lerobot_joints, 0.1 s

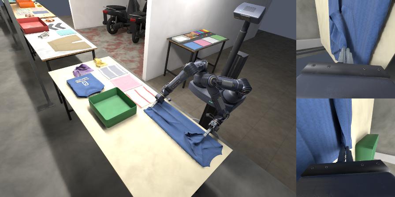R joints -21 79 -51 109 -15 -56 -53, 578 -264 39, 82 0 -57, 57 0 82, 2. L joints -30 85 -48 131 -3 -75 -55, 460 227 44, 82 0 -57, -57 0 -82, 2. Torso joints 585. Base. Camera 1363 493 1045, -53 -56 -64, -77 64 8
{"right_j1.pos": -21.3, "right_j2.pos": 79.0, "right_j3.pos": -51.2, "right_j4.pos": 108.9, "right_j5.pos": -14.9, "right_j6.pos": -56.4, "right_j7.pos": -53.3, "right_grip.pos": 2, "left_j1.pos": -29.9, "left_j2.pos": 85.0, "left_j3.pos": -48.4, "left_j4.pos": 130.9, "left_j5.pos": -3.2, "left_j6.pos": -75.2, "left_j7.pos": -55.1, "left_grip.pos": 2, "t1.pos": 584.6, "forward.pos": 0.0, "left.pos": 0.0, "turn_left.pos": 0.0}

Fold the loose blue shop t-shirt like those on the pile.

{"right_j1.pos": -20.9, "right_j2.pos": 79.8, "right_j3.pos": -51.0, "right_j4.pos": 110.1, "right_j5.pos": -13.6, "right_j6.pos": -59.0, "right_j7.pos": -54.1, "right_grip.pos": 0, "left_j1.pos": -29.3, "left_j2.pos": 86.5, "left_j3.pos": -47.4, "left_j4.pos": 131.6, "left_j5.pos": -1.4, "left_j6.pos": -78.0, "left_j7.pos": -55.6, "left_grip.pos": 0, "t1.pos": 584.6, "forward.pos": -0.1, "left.pos": 0.0, "turn_left.pos": 0.0}
